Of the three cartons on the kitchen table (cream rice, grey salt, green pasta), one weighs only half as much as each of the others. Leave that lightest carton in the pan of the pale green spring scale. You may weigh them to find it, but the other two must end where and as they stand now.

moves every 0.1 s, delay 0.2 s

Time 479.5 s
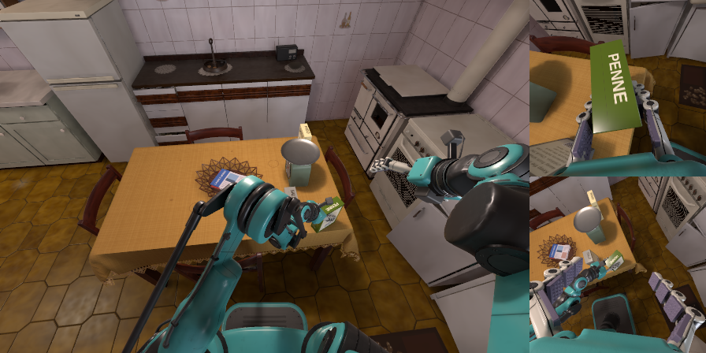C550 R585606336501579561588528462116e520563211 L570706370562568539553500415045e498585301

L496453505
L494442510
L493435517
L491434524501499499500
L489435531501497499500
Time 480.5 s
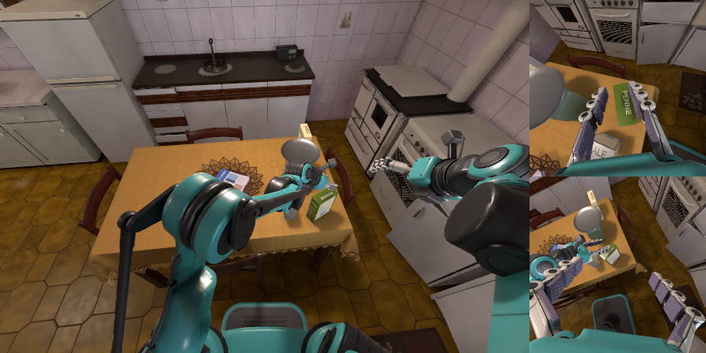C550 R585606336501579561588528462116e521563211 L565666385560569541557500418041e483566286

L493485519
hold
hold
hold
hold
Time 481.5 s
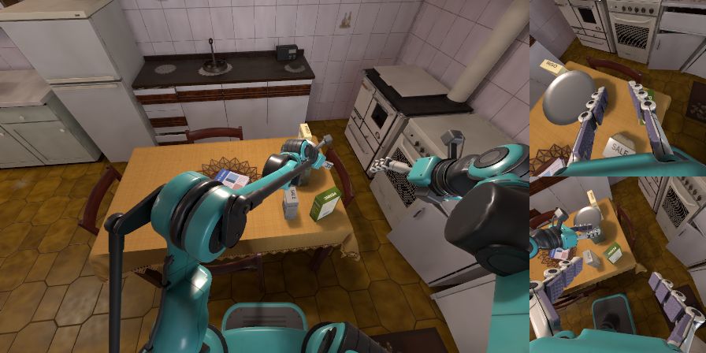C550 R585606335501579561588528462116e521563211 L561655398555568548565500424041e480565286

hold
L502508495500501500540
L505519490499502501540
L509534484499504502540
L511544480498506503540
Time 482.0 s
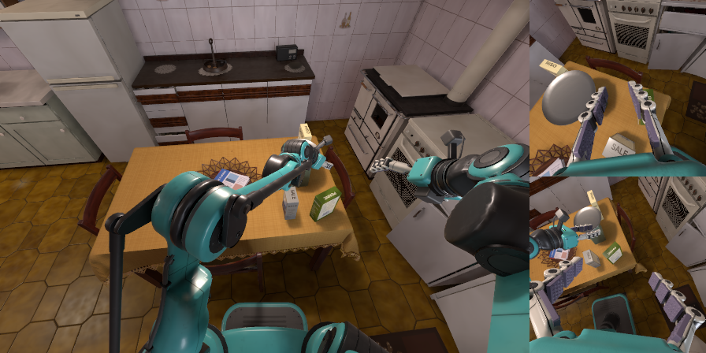C550 R585606336501579561588528462116e521563211 L561656398556568547565500424041e480565286

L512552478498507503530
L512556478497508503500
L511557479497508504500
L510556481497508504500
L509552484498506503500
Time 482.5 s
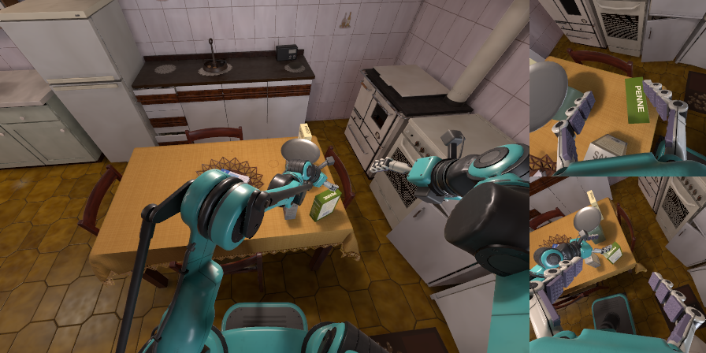C550 R585606336501579561588528462116e520563211 L566677390557571541558500418091e486571292

L507548488498504502500
L504541491499502501500
L502535493
L501527496
L500520497
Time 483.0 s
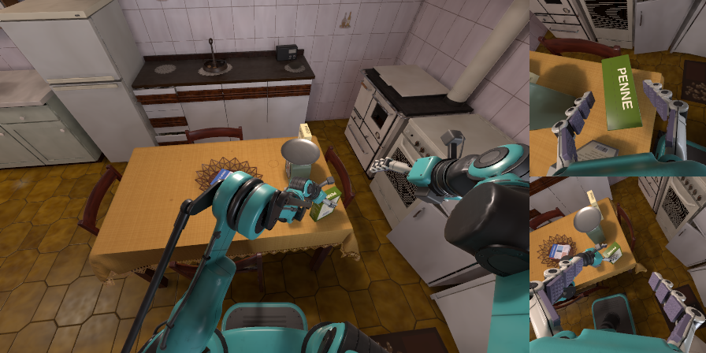C550 R585606335501579561588528462116e520563211 L569699385557574535552500415091e494582301

L499511499
hold
hold
L499498499
hold
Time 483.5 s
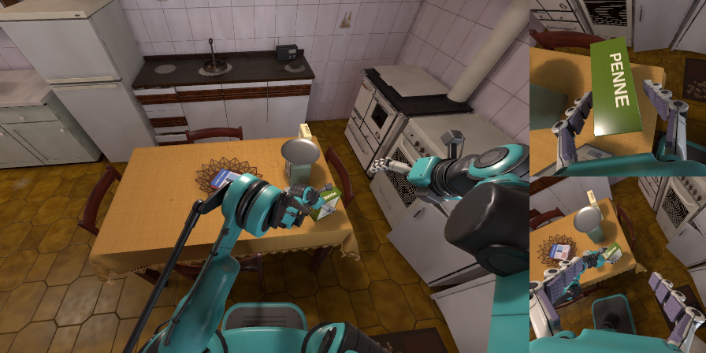C550 R585606335501579561588528462116e520563211 L570706384557574535552500415091e496588305

hold
L500498499500500500460
L500498499500500500460
L499498499500500500460
L499498499500500500460
L499498499500500500480
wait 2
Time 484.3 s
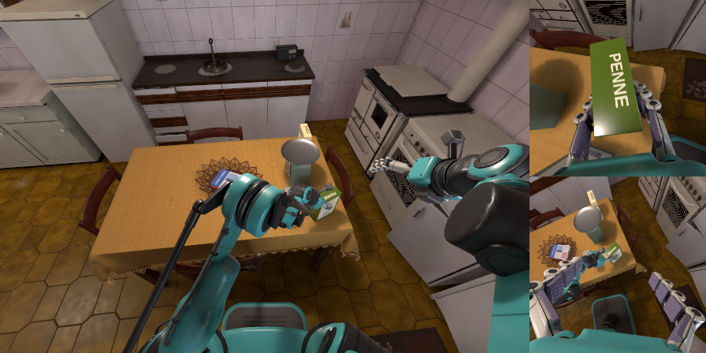C550 R585606335501579561588528462116e520563211 L570706384557574535552500415051e496588305

hold
L499494499500500500494
L499487500
L499476500
L498464501
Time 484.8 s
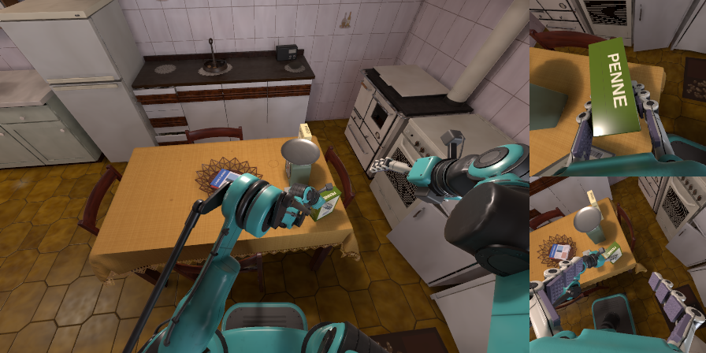C550 R585606335501579561588528462116e520563211 L570706384557575535552500414045e496588305

L496451503
L495442506
L494436511
L492435516
L490436521501497499500
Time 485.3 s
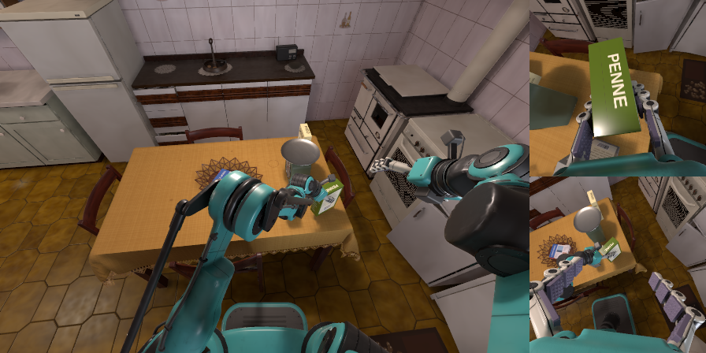C550 R584606335501579561588528462116e520563210 L569694385556575534552500414045e492579299

L487438526501493498500
L485441531501490498500
L483444537501488499500
L481450543501487499500
L479455547501487499500
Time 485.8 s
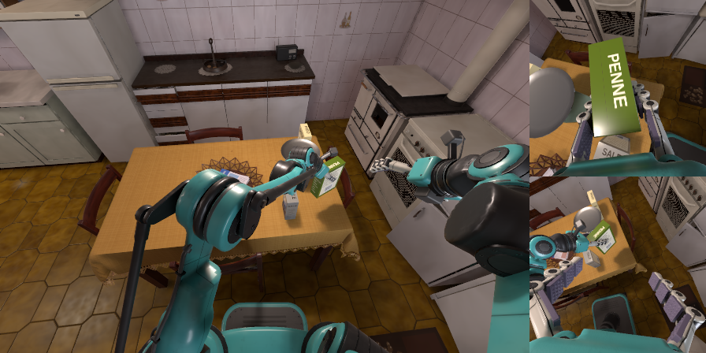C550 R585606335501579561588528462116e520563210 L565666394555575537557500418045e484570291

L477463551501487499500
L475470554501487499500
L474478557501487500500
L473487559501486500500
L474496556501487500500
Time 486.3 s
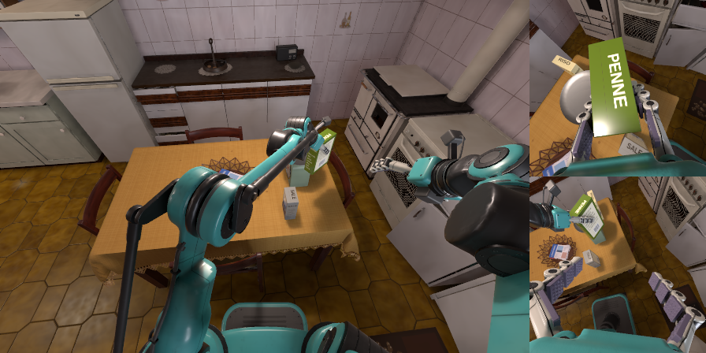C550 R585606335501579561588528462116e520563210 L557649415547575547571500429045e482571294

L477504551501489499500
L481508541501492499500
L485510531
L490508519501497500500
L494503509
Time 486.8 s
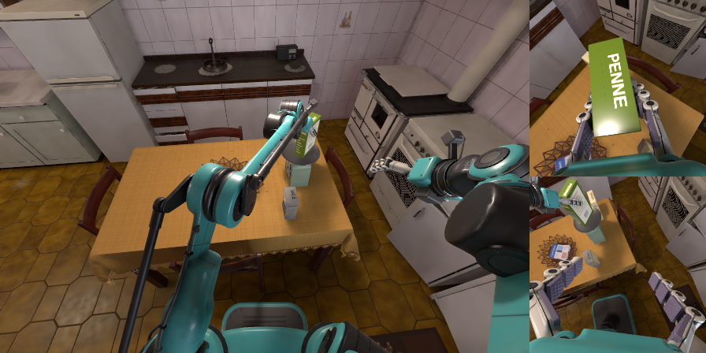C550 R585606335501579561588528462116e520563210 L547648438538575554582499443045e482581305

hold
hold
hold
hold
L499506498
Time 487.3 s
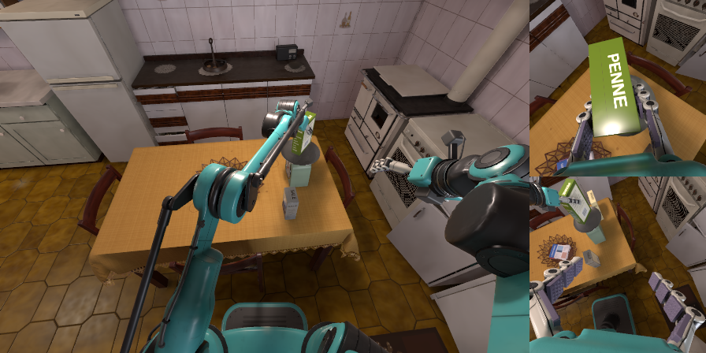C550 R585606335501579561588528462116e520563210 L544651443537574556583500445045e483585309

L500514497
L500520497
L500519497
L499515497
L498511497
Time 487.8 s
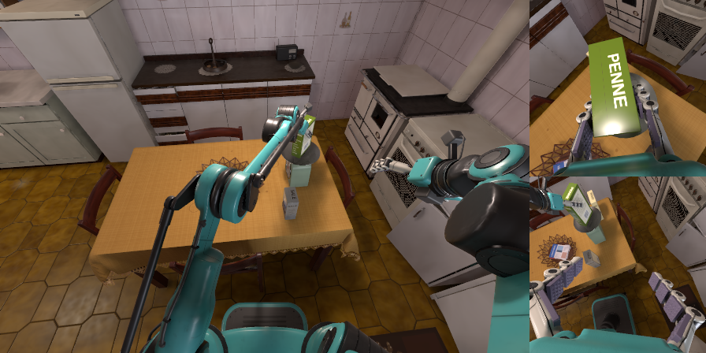C550 R585606335501579561588528462116e520563210 L545656443537574556583500445045e483586310

hold
L499501498
L499499499
hold
hold
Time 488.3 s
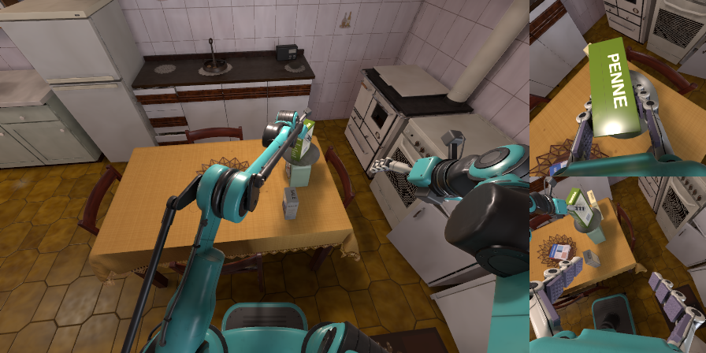C550 R585606335501579561588528462116e520563210 L544660443537575556583500445045e483587311

hold
hold
hold
hold
hold
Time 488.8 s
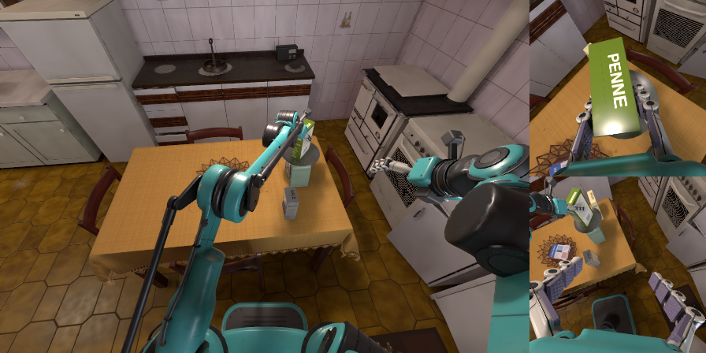C550 R585606335501579561588528462116e520563210 L545661443537575556583500445045e483587311

hold
hold
L499499499500500499540
L499499499500500499540
L499499499500500499540
L499498499500500500539
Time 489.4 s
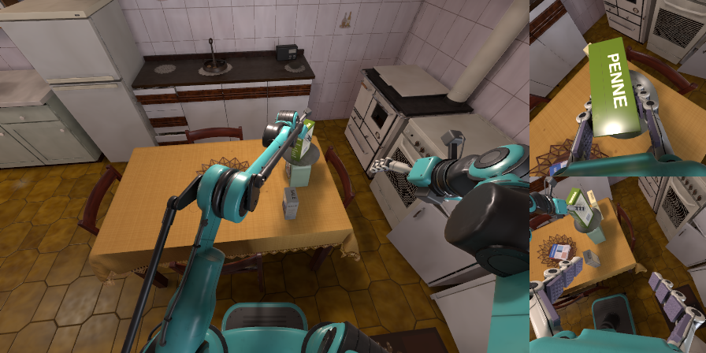C550 R585606335501579561588528462116e520563210 L545661443537575556583500445045e483587311

L499498499
hold
L499498499
L496490494
L491480487
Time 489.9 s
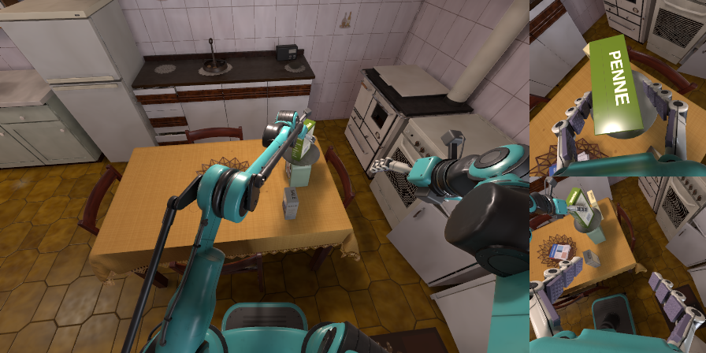C550 R585606335501579561588528462116e520563210 L545661443537575555583500445090e483588311

L485466478
L480455471
L477447467
L477443466
L478445468
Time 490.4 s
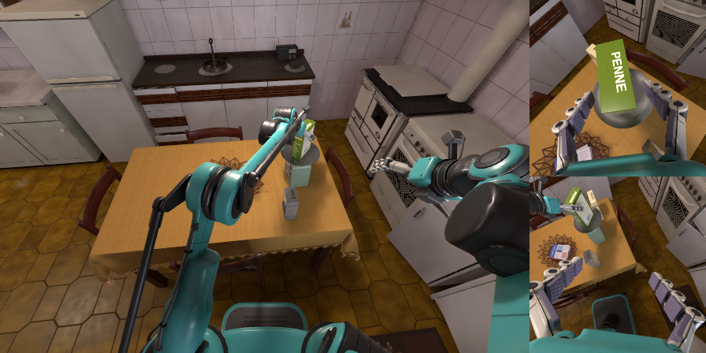C550 R585606335501579561588528462116e520563210 L541652437537575556583500445090e480579305

L481449471
L484458477
L488467483
L492479489
L496489494
